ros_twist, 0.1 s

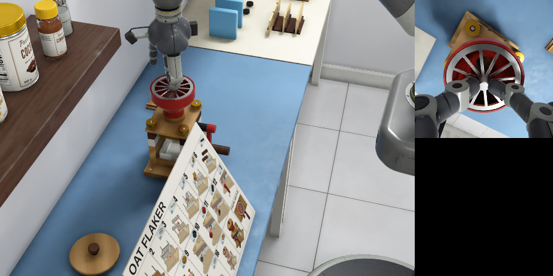R 668 75 264, 0 0 -100, 58 -81 0, 9, tips 0 -17 176, 30 99 175, 0 15 178, -30 99 175. Base. Camera 159 1089 1098, 28 -68 -67, -93 -38 -1

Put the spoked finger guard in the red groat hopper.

twist: {linear: {x: -0.002, y: 0.000, z: -0.049}, angular: {x: 0.00, y: 0.00, z: 0.00}}
gripper: {position: 0.000}
thumb: {thumb_x: 0.000, thumb_y: 0.000, thumb_z: 0.000}
index: {index_x: 0.000, index_y: 0.000, index_z: 0.000}
middle: {middle_x: 0.000, middle_y: 0.000, middle_z: 0.000}
ring: {ring_x: 0.000, ring_y: 0.000, ring_z: 0.000}
cmd_vel: {linear: {x: 0.000, y: 0.000}, angular: {z: 0.00}}
